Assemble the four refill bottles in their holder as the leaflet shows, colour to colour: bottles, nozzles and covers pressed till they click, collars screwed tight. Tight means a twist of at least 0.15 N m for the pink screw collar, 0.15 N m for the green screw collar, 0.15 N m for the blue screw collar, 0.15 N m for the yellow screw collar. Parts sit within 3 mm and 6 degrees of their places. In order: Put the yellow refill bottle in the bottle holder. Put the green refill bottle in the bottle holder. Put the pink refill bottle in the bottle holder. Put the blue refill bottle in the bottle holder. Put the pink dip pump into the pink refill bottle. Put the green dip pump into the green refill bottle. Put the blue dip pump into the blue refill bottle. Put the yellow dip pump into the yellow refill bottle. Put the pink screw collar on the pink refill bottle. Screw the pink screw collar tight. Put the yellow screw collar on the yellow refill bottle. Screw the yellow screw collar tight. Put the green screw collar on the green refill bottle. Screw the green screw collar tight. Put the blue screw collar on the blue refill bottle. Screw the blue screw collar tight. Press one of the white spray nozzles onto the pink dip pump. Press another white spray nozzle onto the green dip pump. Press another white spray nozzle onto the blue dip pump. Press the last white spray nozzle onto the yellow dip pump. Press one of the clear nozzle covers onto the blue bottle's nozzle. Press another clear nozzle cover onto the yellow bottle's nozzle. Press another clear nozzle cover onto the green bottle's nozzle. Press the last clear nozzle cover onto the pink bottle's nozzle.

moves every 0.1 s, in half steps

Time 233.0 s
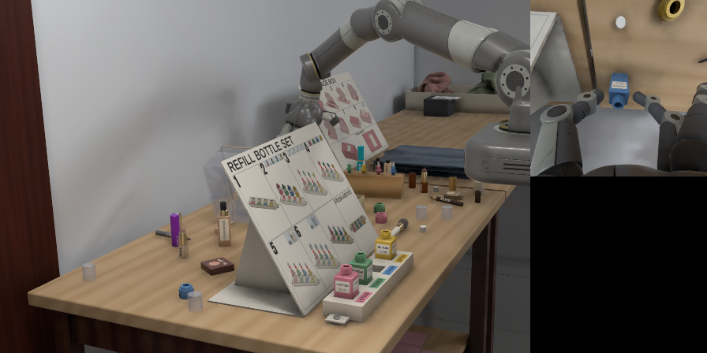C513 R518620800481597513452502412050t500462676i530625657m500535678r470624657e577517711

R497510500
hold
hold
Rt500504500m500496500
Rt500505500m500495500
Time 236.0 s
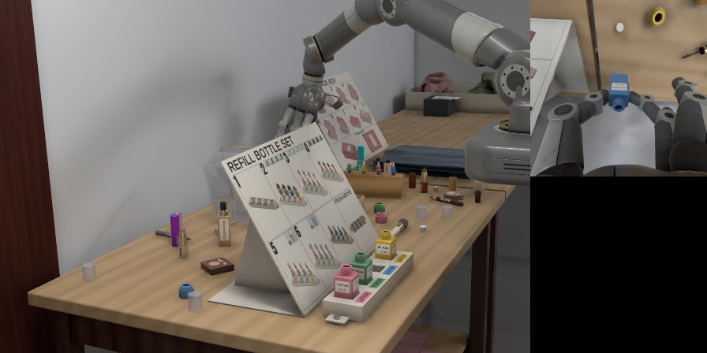C513 R520607799481597513453502412027t500474675i530597676m500524677r470594676e579508708

hold
B499500500
B490500500
B476500500
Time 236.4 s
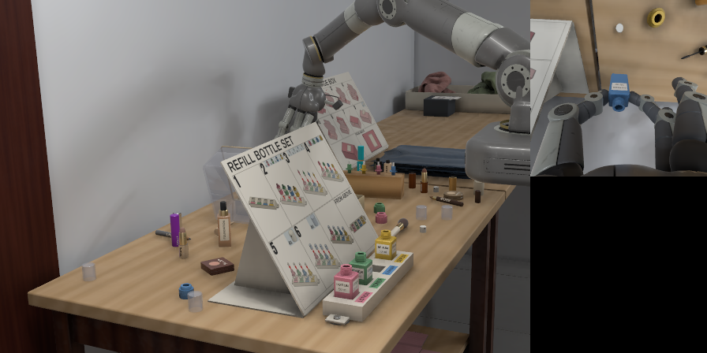C513 R521608798481597512453502412027t500474675i530597676m500524677r470594676e580508708

R506496498 B462500500
B455500499
B456500499
B465500499
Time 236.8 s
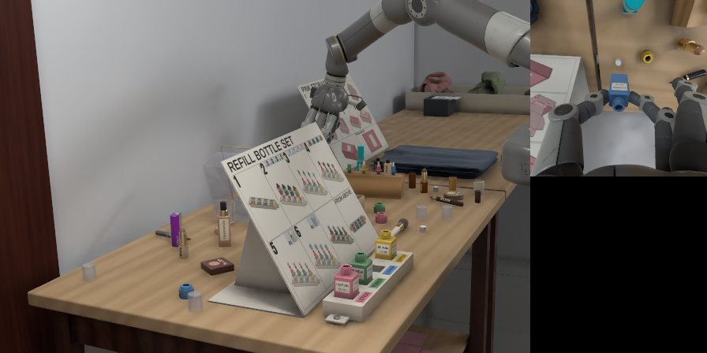C513 R538607789481597513453502412027t500474675i530597676m500524677r470594676e596508699

B480500499
hold
hold
hold
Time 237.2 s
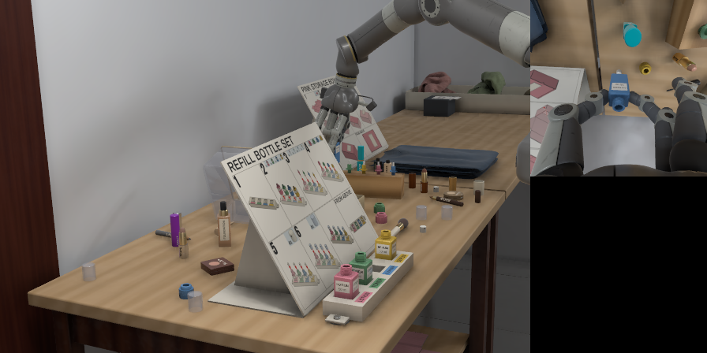C513 R542608788481597513452502412027t500474675i530597676m500524677r470594676e601508697

hold
hold
hold
R500474500
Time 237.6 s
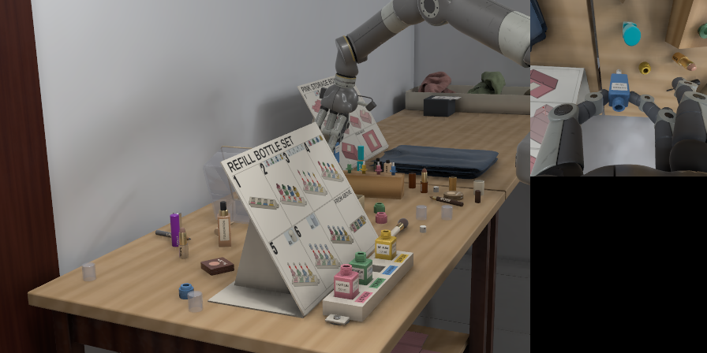C513 R542608788481597513452502412027t500474675i530597676m500524677r470594676e601508697

R500448497
R501430486500496500500
R506428469500490500500
R510436443500486500500
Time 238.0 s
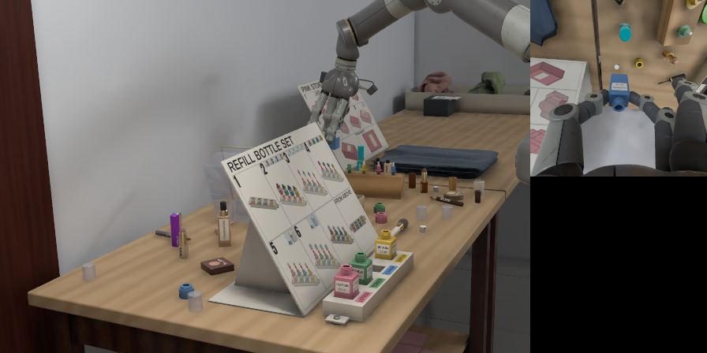C513 R543594784480597512456502410027t500474675i530597676m500524677r470594676e603499693

R512450417499484498500
R512464405499484498500
R513474402499484498500
R514478401497486500500
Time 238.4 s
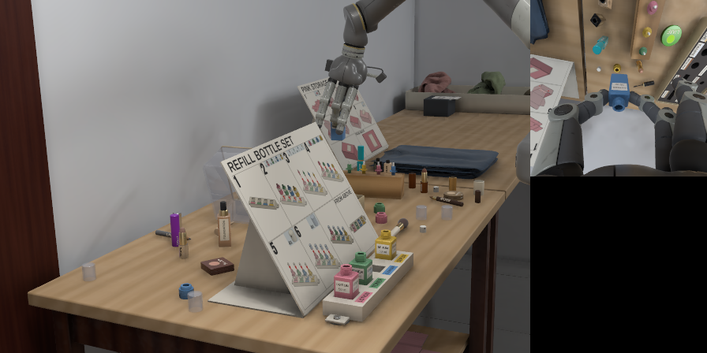C513 R545586767479597510466503406027t500474675i530597676m500524677r470594676e609480680

R513482399497486500500
R510486399499484498500e523448440
R509488400499482498500e523454440
R507490398499484498500
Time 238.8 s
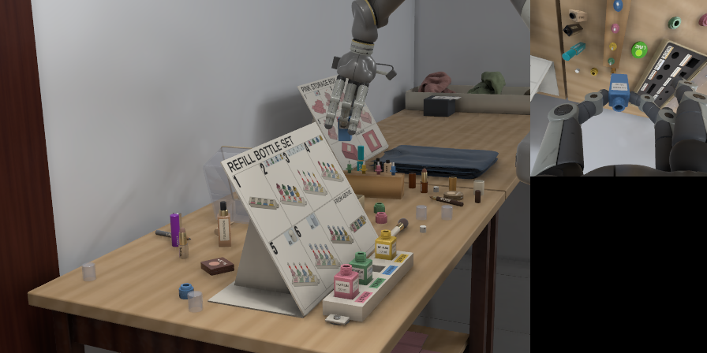C513 R548582741478597507479503402027t500474675i530597676m500524677r470594676e616468667

R509492397497484500500
R506492397497482500500
R507494398499482498500
R504496398499482498500
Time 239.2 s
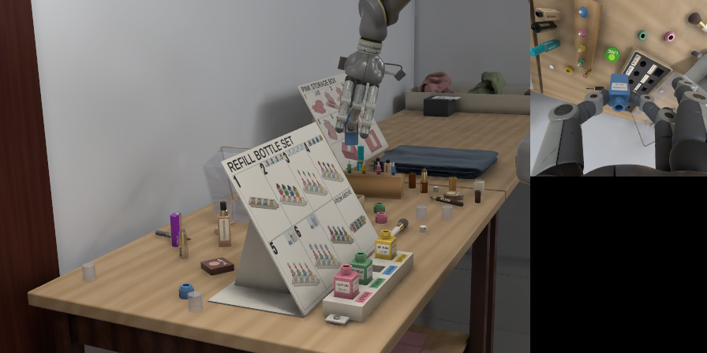C513 R550580718477597504492502400027t500474675i530597676m500524677r470594676e623460655

R503496397497482500500
R503498397497482500500
R502500398499482498500
R502502398499480498500
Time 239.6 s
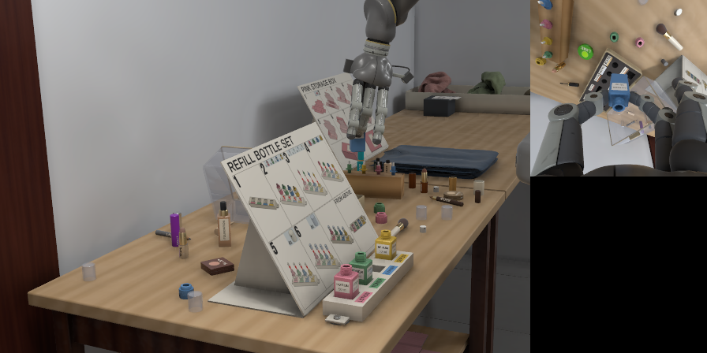C513 R550580695477597501506502400027t500474675i530597676m500524677r470594676e630455645

R502502398497480500500
R500502399497480500500
R500504399499480498500
R499506398499480498500
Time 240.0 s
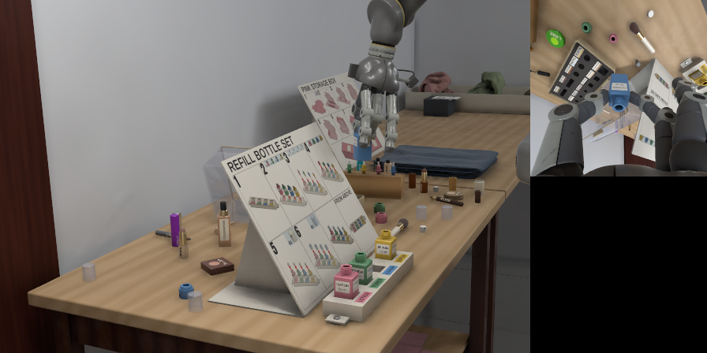C513 R550581672478597497522502402027t500474675i530597676m500524677r470594676e635453638

R497508399498478501500
R496508400498476501500
R496510397499476498500
R494512399499476498500
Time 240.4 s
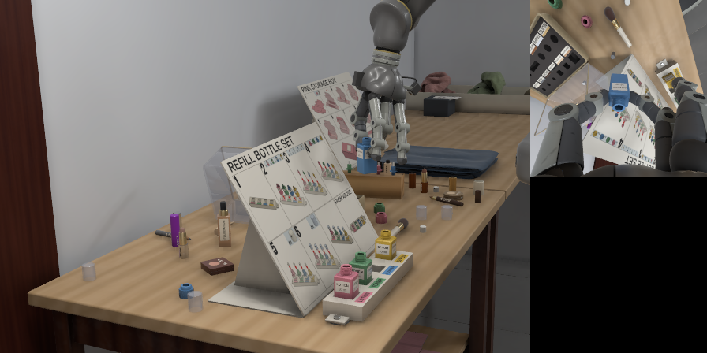C513 R550583649479597493538502408027t500474675i530597676m500524677r470594676e638452633

R494514399497476500500
R493516400497476500500
R493518400498474501500
R493522400498472501500
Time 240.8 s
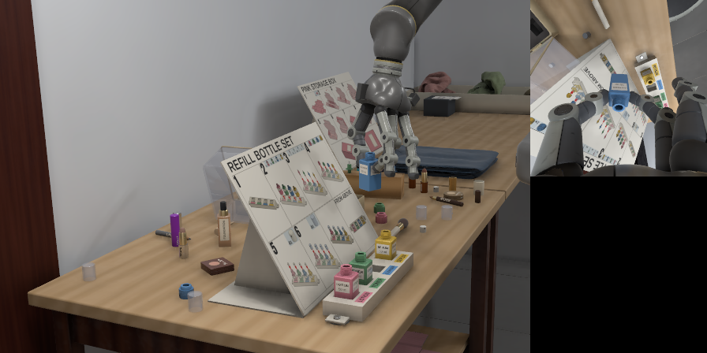C513 R548586626481597488556501417027t500474675i530597676m500524677r470594676e635452631

R493524400499472498500
R490528402499472498500
R490534405497470500500
R489542408498466501500
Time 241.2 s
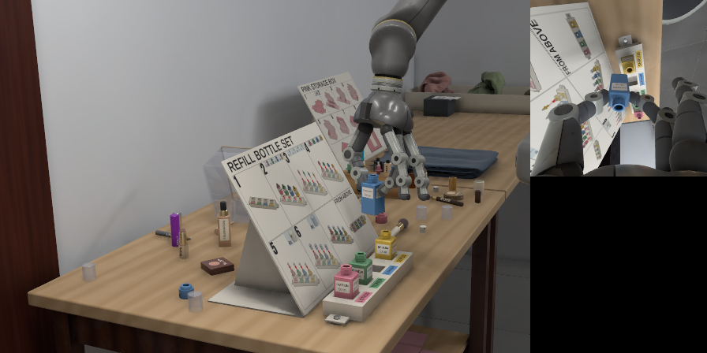C513 R546593604485598484573500431027t500474675i530597676m500524677r470594676e625455630

R491550417498466501500e433526488
R492558437498468501500
R494564458498472501500
R496556480497482500500
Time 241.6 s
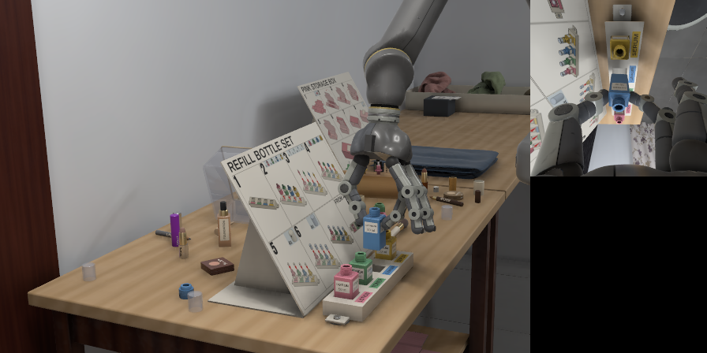C513 R545606589489597481587500451027t500474675i530597676m500524677r470594676e609462628

R499542496
R501522502500498500500
R501506502
hold
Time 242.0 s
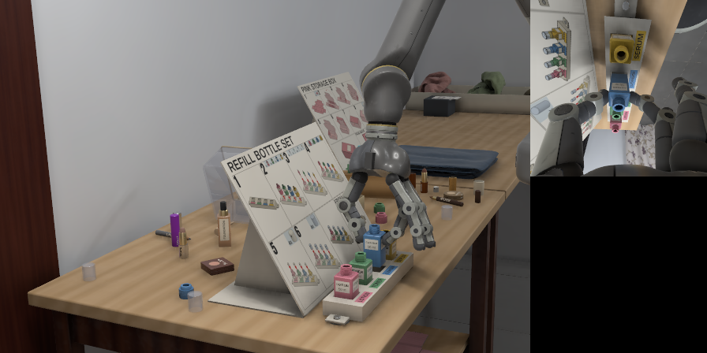C513 R545612588490597480589500455027t500474675i530597676m500524677r470594676e604465629

hold
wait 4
R498500501
R497502500
R497506500502500499500
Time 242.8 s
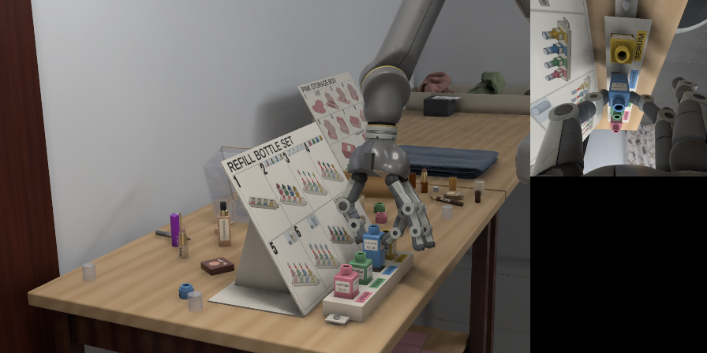C513 R544612588490597480589499454027t500474675i530597676m500524677r470594676e603465629

R499508498
R499510498
R500510500
R500510500
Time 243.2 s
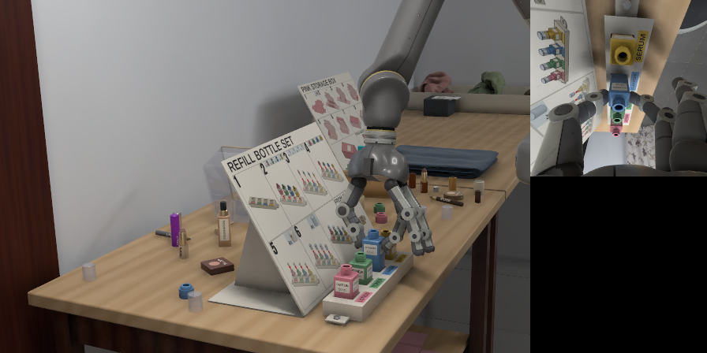C513 R544614588491598480589499454027t500474675i530597676m500524677r470594676e602466628

R500512500
R500512500
R500510500
R501510502
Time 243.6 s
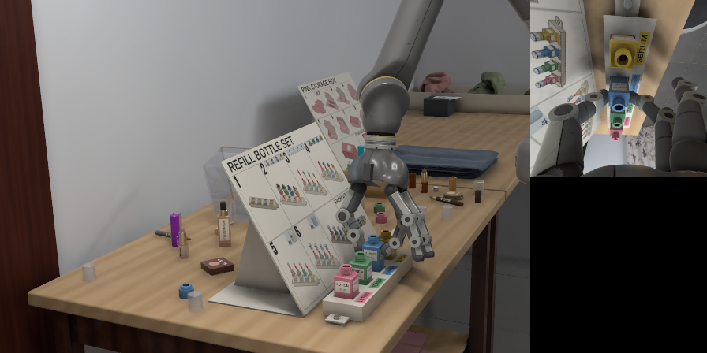C513 R544617588491598480589499454027t500474675i530597676m500524677r470594676e600467628

R500510500
R500510500
R500510500
R501512502
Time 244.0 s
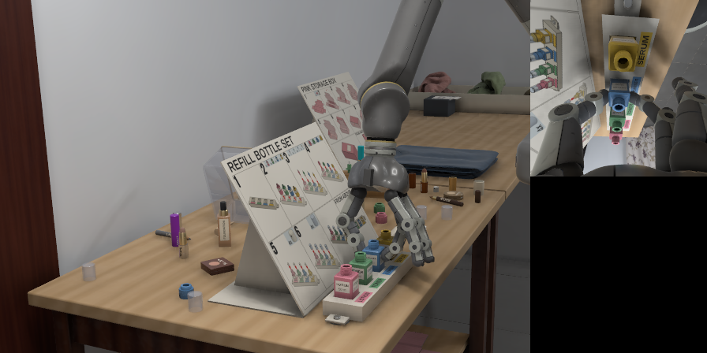C513 R544619588491598480589499454027t500474675i530597676m500524677r470594676e598469628

R500512500
R500514500
R501518502
R501522502
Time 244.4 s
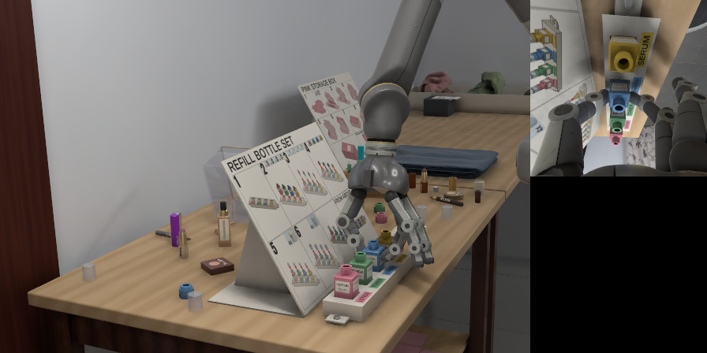C513 R544620588490597480589500454027t500475675i530597676m500525677r470594676e597469628

R501528502
R501532502
R501530502
R497502500500500500500i500499500m500458481
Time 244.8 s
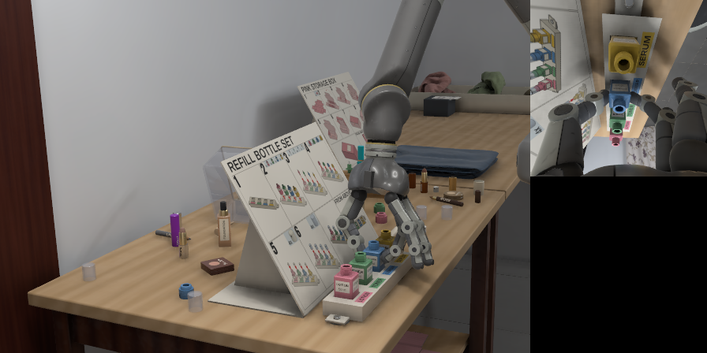C513 R544620588490597480589500455027t500475674i530597676m500525677r470594676e596470628

R498502501
hold
R498504501i500499500m500458480
hold
hold
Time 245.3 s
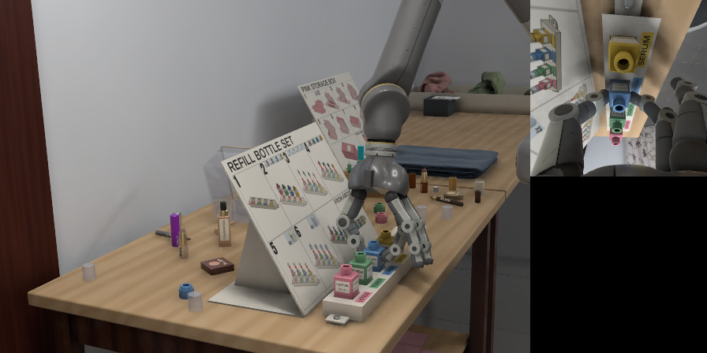C513 R544620588490597480589500455027t500475675i530595676m500525677r470594676e597469628

R500504503502500499500t500524490m500460482
R500502503t500512496m500480493
R501500502t500499500m500499500
Rt500498500m500501500
Rt500498500m500502500
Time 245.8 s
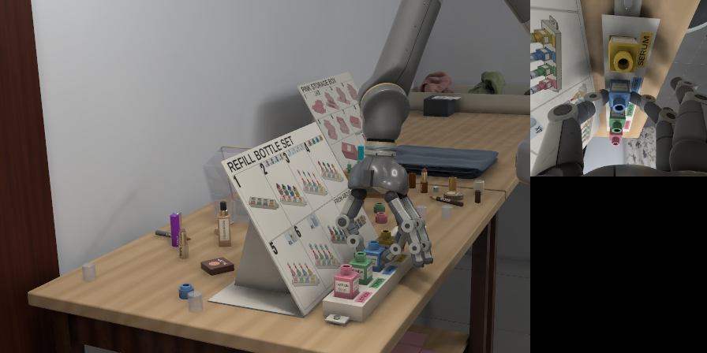C513 R544620588491598480589499455032t500472675i530594676m500527677r470594676e597469628

Rt500497500m500503500
Rt500492500i500510495m500507500r500510495
Rt500491500i500517491m500508500r500516492
Rt500493501i500517490m500505501r500521488
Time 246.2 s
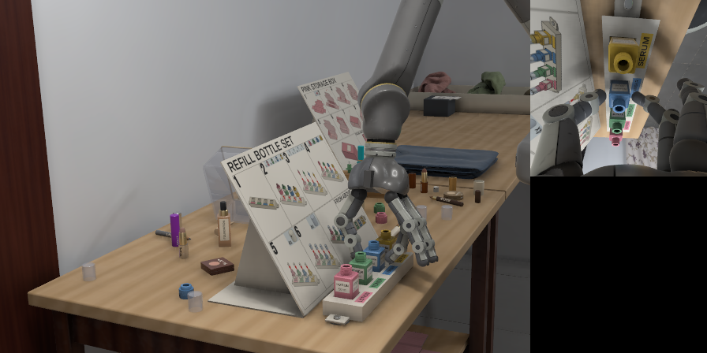C513 R544620588491598480589499455044t500466675i530603672m500533677r470603672e597469628

Ri500516489
R499500498i500513490r500512491
Ri500510493r500510493
Ri500506495
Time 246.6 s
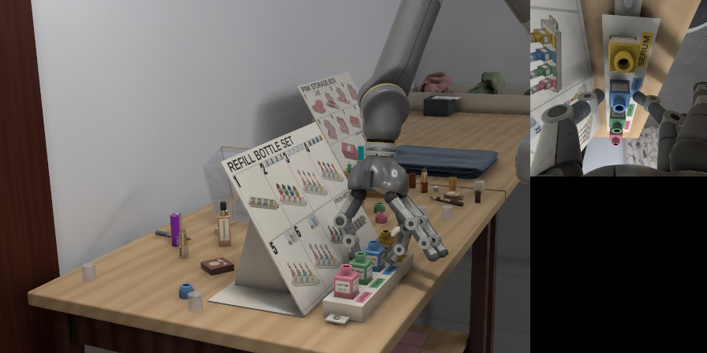C513 R544620588491598480589499455049t500463676i530623659m500535678r470622659e597469628

Ri500503497r500504497
hold
R500488500i500503497r500501499
R500464500i500503497
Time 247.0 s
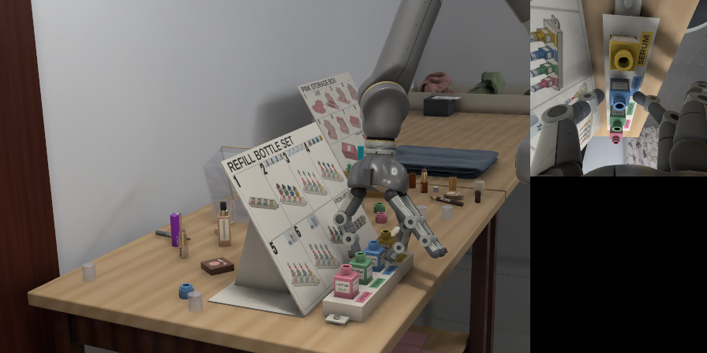C513 R544618588491598480589500455049t500463676i530619662m500535678r470624657e598469628

R502444506500506500500i500503497
R502434519502516499500
R503438542503524497500t500509500i500506494m500491500
R506450570502530496500t500512500m500487500
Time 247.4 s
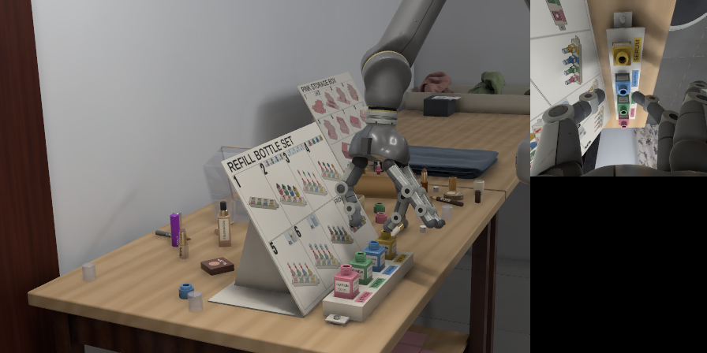C513 R544604595489598483582500443041t500467676i530618663m500531678r470625657e610461628

R507464590502534496500t500503499m500495499r500499501
R507474597502532496500t500512496i500503497m500482494r500495504
R507480597503530495500t500502499i500506495m500496499r500500501
R509484599503530495500t500512497i500504497m500483495r500497503
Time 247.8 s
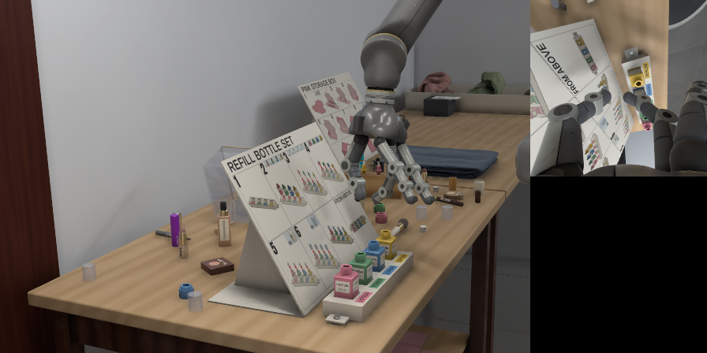C513 R546598617488598487565498424020t500475674i530620661m500518676r470622659e619457633

R509488599502528496500t500499502i500506494m500505503r500503498
R509490599502526496500t500503500i500502498m500495499r500499500
R510490600503526497500t500497502i500503497m500509503r500502498
R511492599503526497500m500506502e509496508
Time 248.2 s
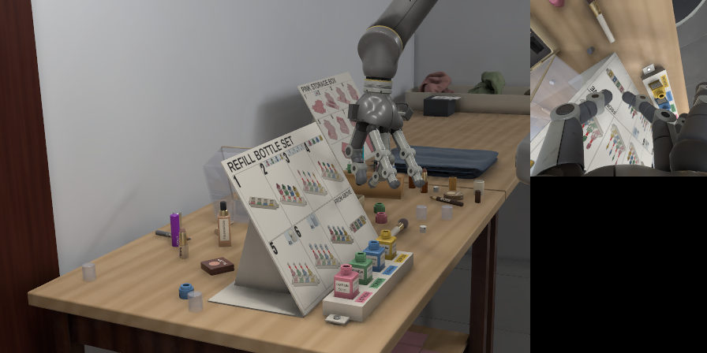C513 R549596639488599491548497412018t500477675i530624657m500518677r470621660e624456637

R513494598502526496500i500501499r500503497
R513494598502526496500r500505496
R514496599502526496500
R514498599502526496500r500503497
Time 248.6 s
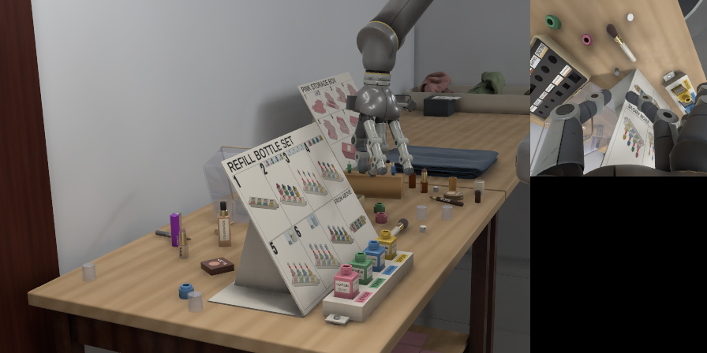C513 R552595661489599493529497404024t500476676i530624657m500522678r470625657e624456641

R514498599502526496500
R517500600502526496500
R519500598500526497500
R517500597500526497500
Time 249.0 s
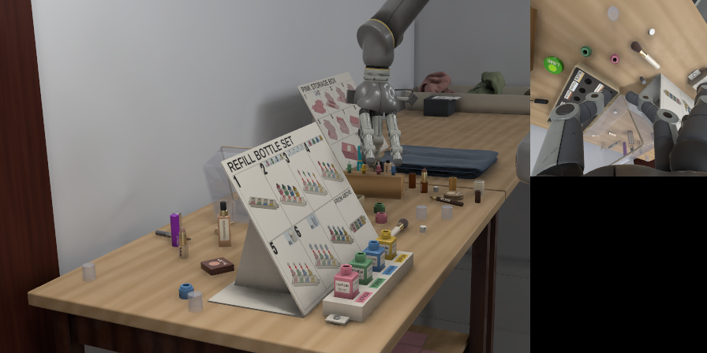C513 R555595684491599495509496400024t500475676i530624657m500522678r470624657e622458647

R519504598502526496500
R519504598501526494500
R519506598499526496500
R520506600500528497500
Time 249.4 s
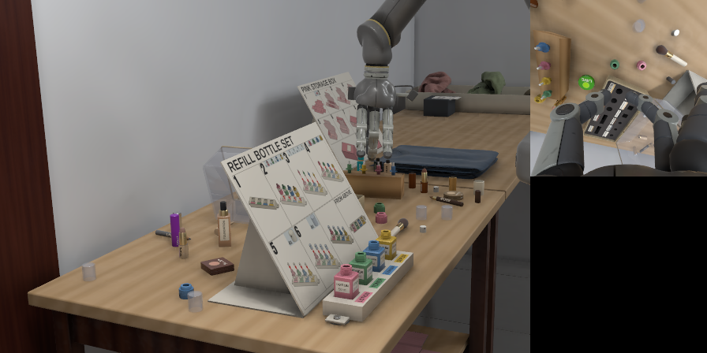C513 R560596706493600496488495401024t500475676i530624657m500522678r470624657e619462656

R521508599500528497500e479524538
R523510598500528497500e478526539
R522514596500528497500e480530545
R523516595499530496500e480534548
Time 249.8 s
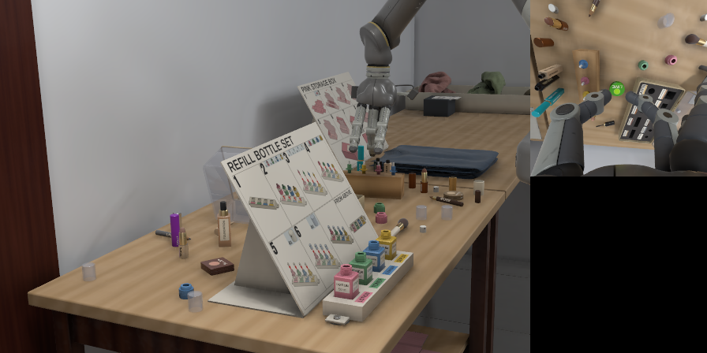C513 R565598728495600496466495406024t500475676i530624657m500522678r470624657e614468666

R522520590497532497500e480538548
R519526580499532498500
R516528557499526498500
R511524532500518497500
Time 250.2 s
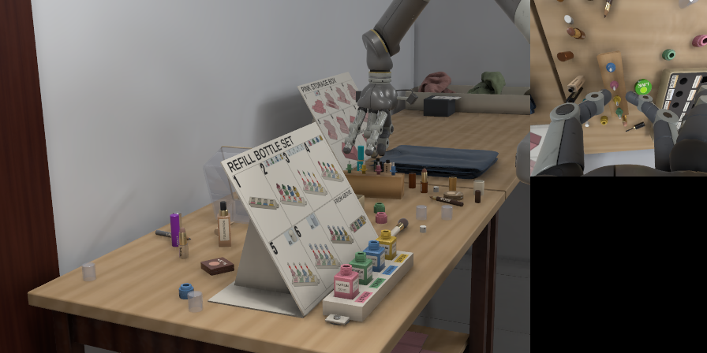C513 R569604743497600495446494416024t500475676i530624657m500522678r470624657e610476676

R503516513502512499500
R500506503
hold
hold
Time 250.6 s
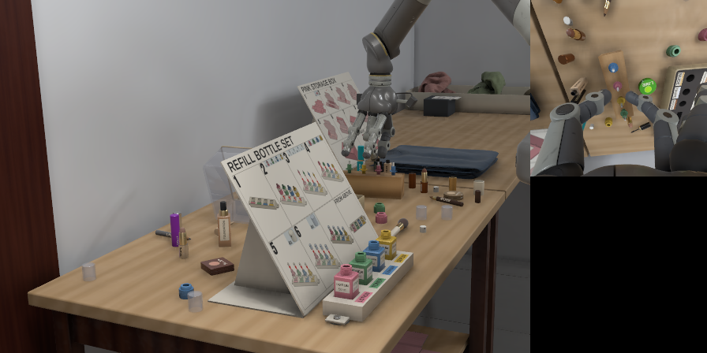C513 R569605744497600495443494418024t500475676i530624657m500522678r470624657e609478677

hold
R502512499
R502524499m500499500
R502530499t500503499i500499501m500495498r500499501
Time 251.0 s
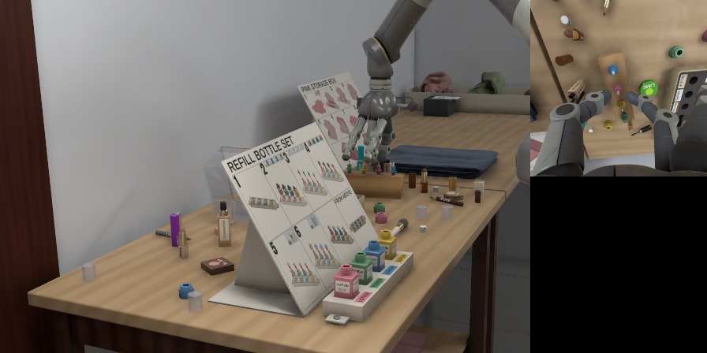C513 R569609744497600496443494418023t500476676i530624657m500522678r470624657e608479678

R500528500t500503500i500501500m500497500r500501500
R500520500t500504500m500496500
R500512500t500504501m500497501
R500506500t500504500m500496500
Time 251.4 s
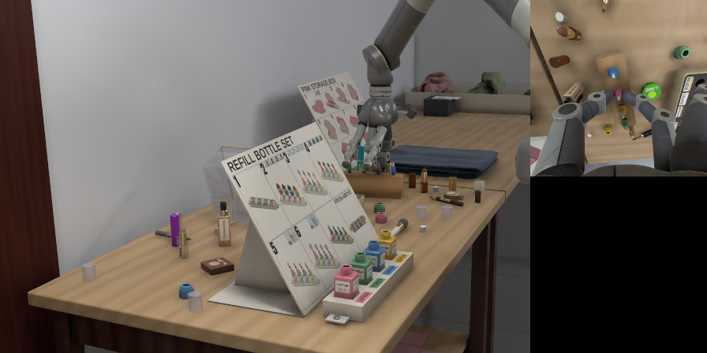C513 R569613744497600496443494418014t500480676i530624657m500517678r470624657e607481680

R500504500t500504500m500495500
Rt500505500m500495500
Ri500501499m500495500
Rt500502499m500496498
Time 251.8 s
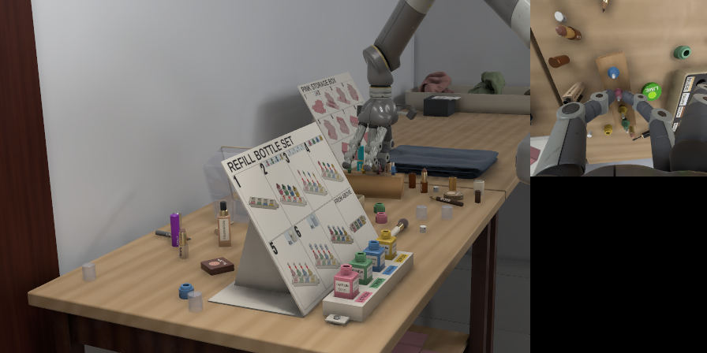C513 R569613744497600496443495418009t500483676i530624658m500514679r470624658e607481680

Rt500504498i500498501m500492496r500498502
R502496499i500497503r500496503
R502476499t500506498i500497503m500491497r500495504
R500450500t500507498i500498502m500491497r500496504
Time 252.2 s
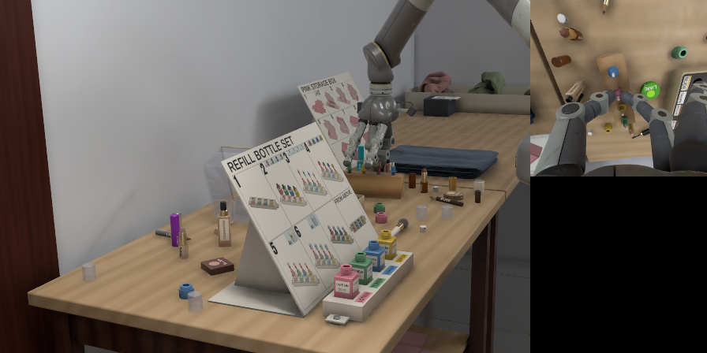C513 R569610744497600496443495418007t500483676i530619662m500513678r470619661e608480679

R499426498500498500500t500508497i500497503m500489496r500492506
R497416490499494498500i500496503m500488496r500493505
R492428465499486498500t500508497i500496503m500487495r500496503
R486448436500480500500t500509496i500497502m500486494
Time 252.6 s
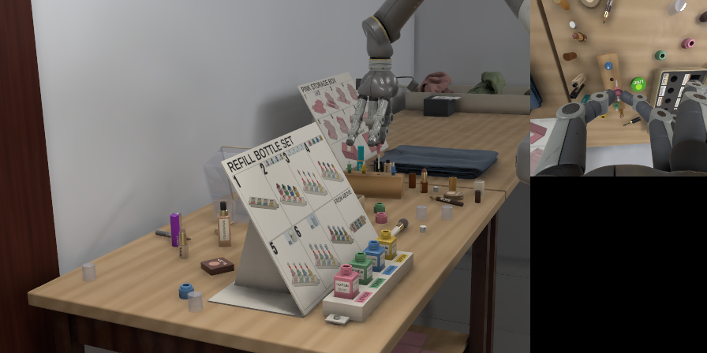C513 R568594739497600496450495414006t500483676i530612667m500513678r470609670e613472672

R480462416500478500500t500510496i500499501m500485493r500503498
R480470406499478498500t500511496i500499500m500484493r500501499e513466443
R479478401499480498500i500499500m500483493e513470443
R477484400499480498500i500498501r500499500e517472448
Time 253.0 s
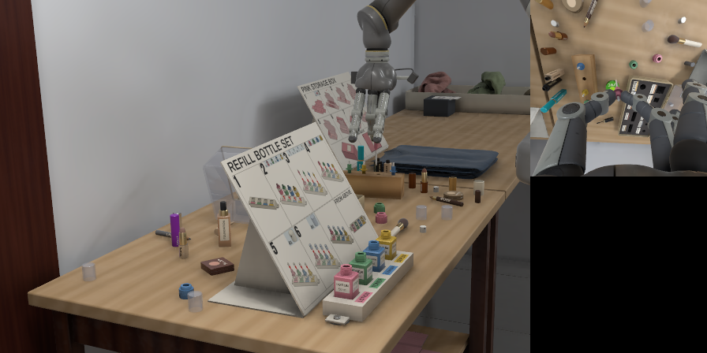C513 R563587717498600495465495407006t500484676i530609669m500513678r470607671e617464659

R479486401499482498500i500493504r500501499
R479486401497482500500t500511495i500492505
R479488401497482500500
R477490400500482500500i500495502
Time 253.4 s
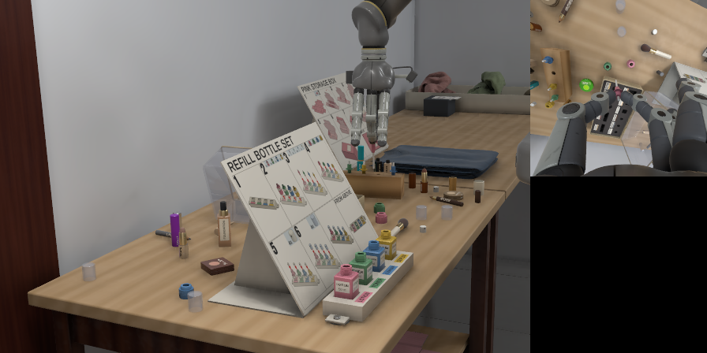C513 R559585695499600495478495403005t500484675i530602674m500513678r470603673e622459649

R477492400500482500500
R477494400497482500500
R479494401497484500500i500495502m500482492r500504497
R477494400500484500500
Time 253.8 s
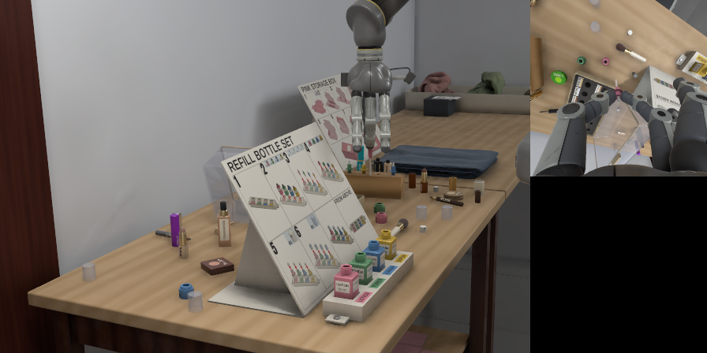C513 R554583673499600495492495400005t500484675i530597675m500513678r470602674e625456641

R476496398500482500500
R477496400497482500500
R479498401497484500500
R477498400500484500500
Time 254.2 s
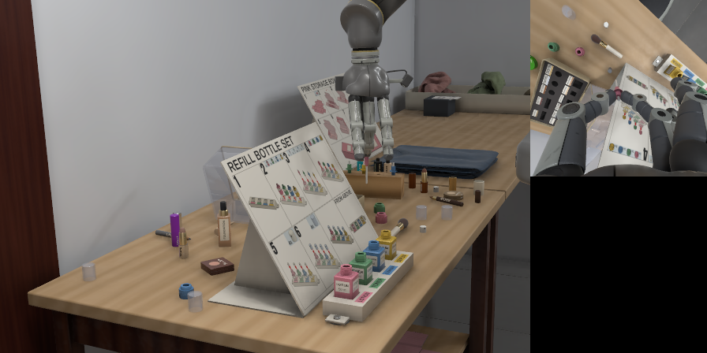C513 R549582650500600495505495400005t500484675i530595676m500513678r470601674e626455636

R479498398500482500500
R477498400497482500500
R479500401497482500500
R479500401500482500500
